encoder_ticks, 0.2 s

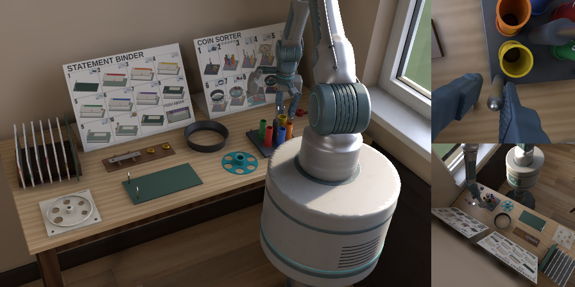R joints 16 48 110 0 22 5, 521 -140 74, 0 0 -100, 36 93 0, 27. Torso joints 248. Base. Camera -826 689 1076, 74 -32 -59, -37 -93 3
2229,2595,3296,2048,2299,2110,27,248,0,0,2048

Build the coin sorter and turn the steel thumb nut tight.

2227,2595,3296,2047,2300,2112,27,248,0,0,2048
